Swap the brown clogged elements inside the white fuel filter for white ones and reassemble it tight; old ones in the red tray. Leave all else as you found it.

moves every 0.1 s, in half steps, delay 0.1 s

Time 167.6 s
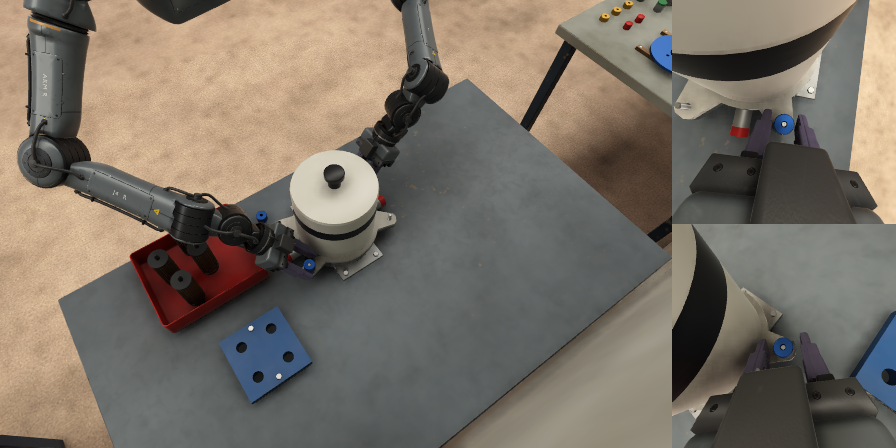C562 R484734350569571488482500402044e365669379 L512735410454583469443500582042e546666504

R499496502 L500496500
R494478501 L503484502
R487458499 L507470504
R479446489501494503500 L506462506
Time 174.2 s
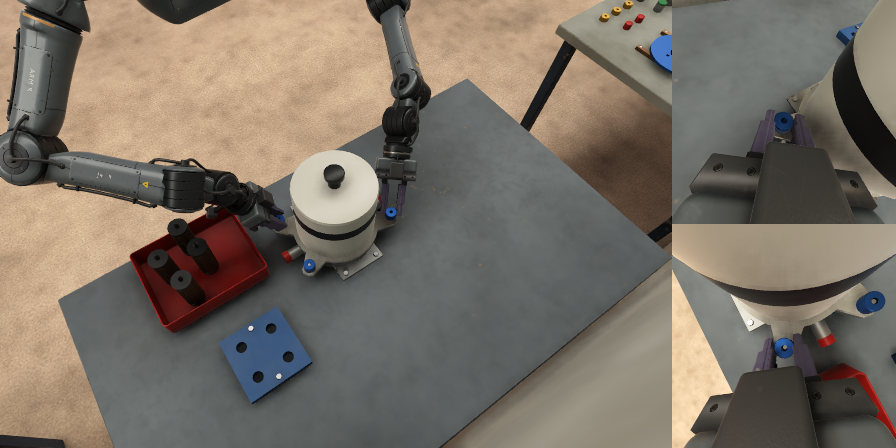C562 R466732379547587513527500404026e359662375 L532731382491562422401500512027e534679512

R498510499502516501500 L498510499500516500500
R500502500500530500500 L498504499500530500500
R500502500500536500500 L498504499501536498500
R498502499502534501500e490504508 L498504499501534498500
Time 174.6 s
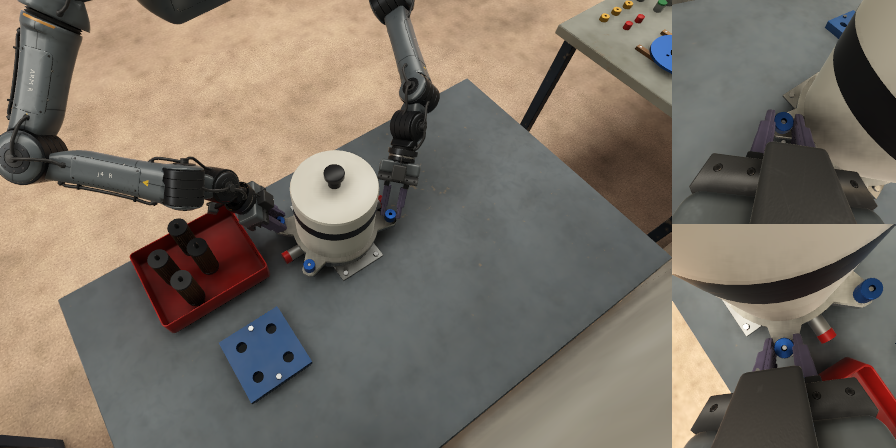C562 R466734378549587505511500401026e357664377 L531733382479561424404500527027e536677509

R498502499502522501500 L500504500500520500500
hold
hold
R499502502500500500510 L500504500501500498510
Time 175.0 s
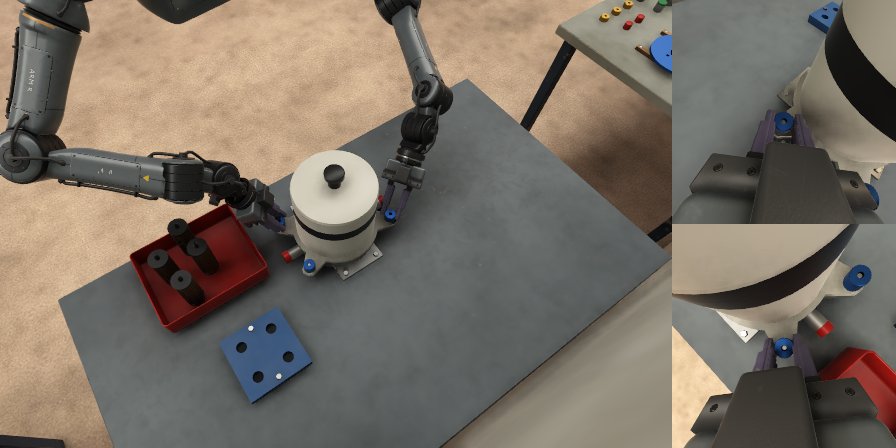C562 R466734378549587499498500400026e356664378 L531733382469561427408500538027e539674504

R499502502500500500505 L500504500501500498505
hold
hold
R500500500
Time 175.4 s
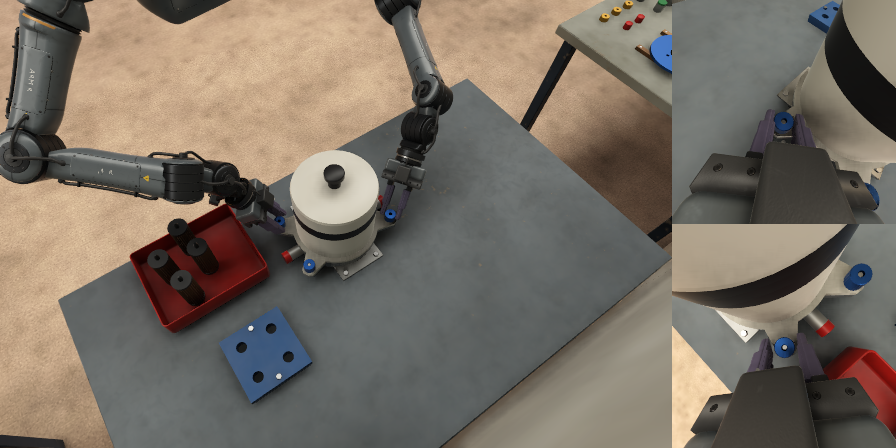C562 R465734378549587499498500400036e356664378 L531733382470562427408500538035e539674504

hold
R504500498 L499498497
R514498492 L489496488
R525496490 L481494478
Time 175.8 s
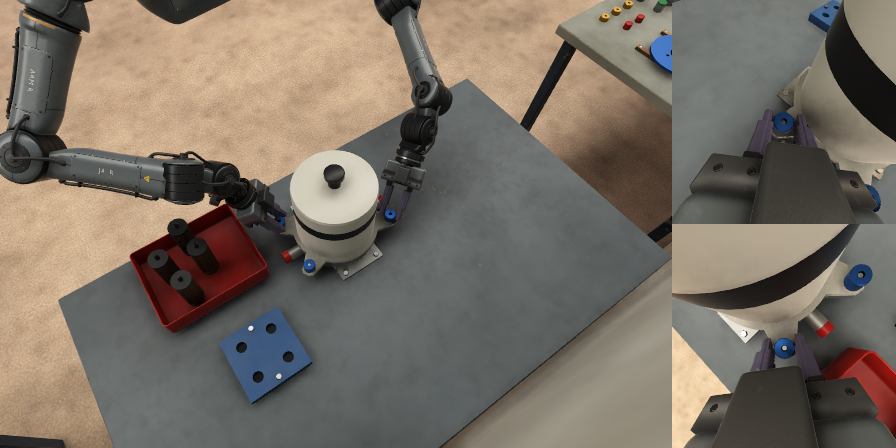C562 R466734378549587499498500400031e356664378 L531733381470562427408500538032e539674504

R519496503 L495496478
R503498514 L509498486
R467500515 L519500512
R444502507 L521502534
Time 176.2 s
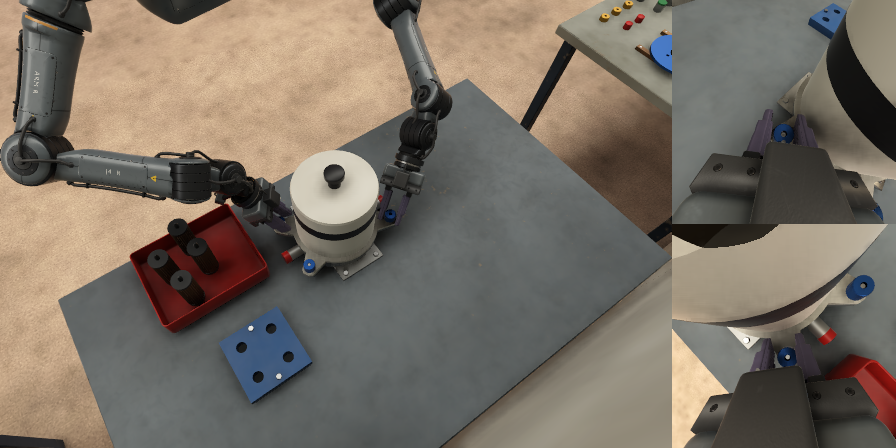C562 R468733379549587499498500400032e359666378 L530732378469561427408500539032e538674500

R457502497 L509502534
R490502486 L493500519
R531500484 L481498488
R556498493 L479500466
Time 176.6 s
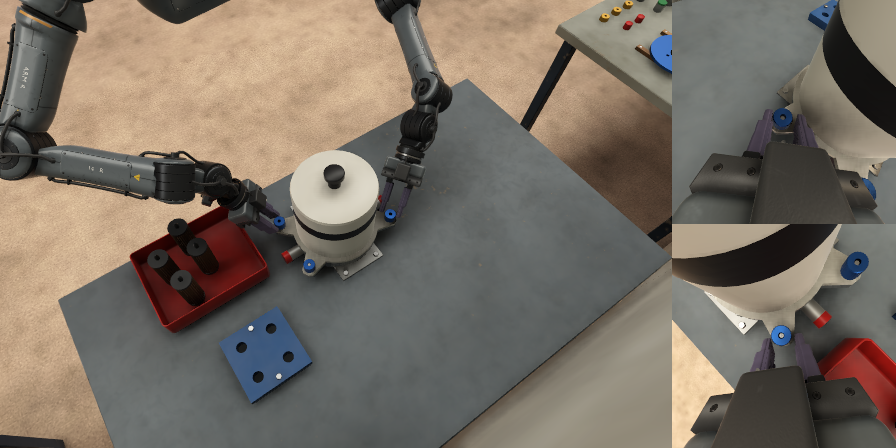C562 R462734378549587500499500400032e352662378 L531733383470562427407500538032e539674506

R545498504 L491500466
R510498514 L508500484
R466502516 L519502514
R444502507 L521502537
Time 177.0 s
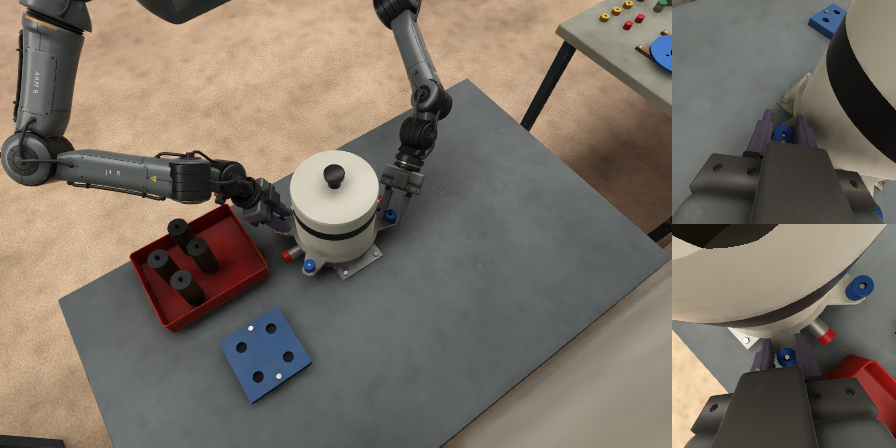C562 R468733379549587499498500400032e359666378 L530732378469561427408500539032e538674500

R457502497 L509502534
R490502486 L492500516
R532500483 L480500487
R557498491 L479500466
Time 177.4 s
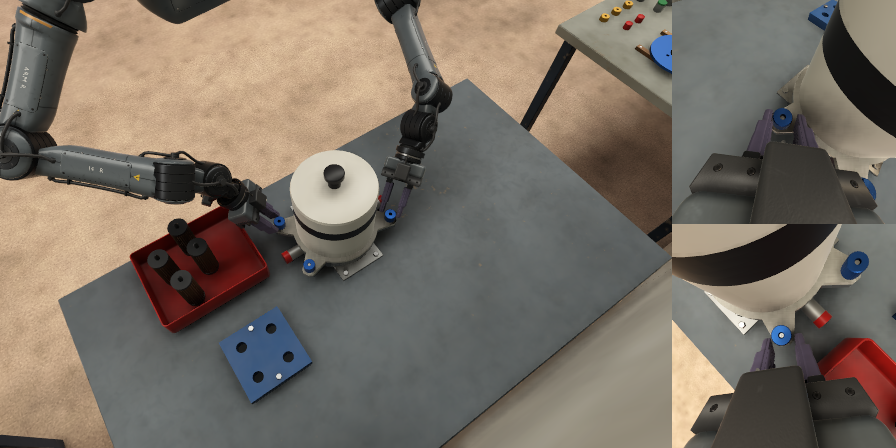C562 R462734378549587500499500400032e352662378 L531733383470562427407500538032e539674506

R545498504 L491500469
R510498514 L508500484
R466502516 L519502512
R444502507 L521502534
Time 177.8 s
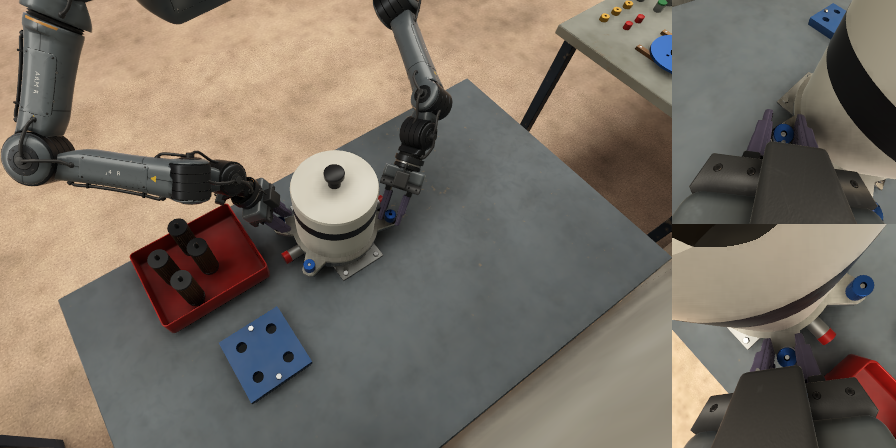C562 R468734379549587499498500400032e359666378 L530733378469561427408500539032e538674501

R457502497 L509502534
R490502486 L491500518
R531500484 L480500487
R555498492 L479500466
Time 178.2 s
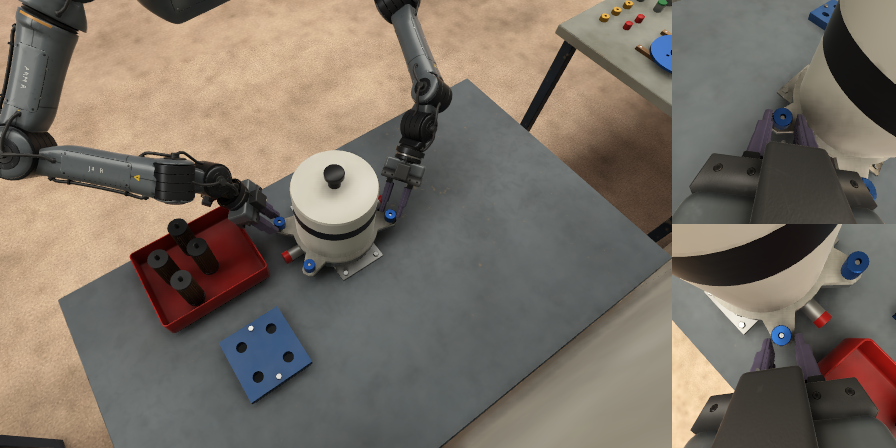C562 R462734378549587500499500400032e352663379 L531733383471562427407500538032e539674506

R545498504 L491500466
R512498515e514504497 L506500483
R467502515 L520500513e515490507
R444502507 L520502536
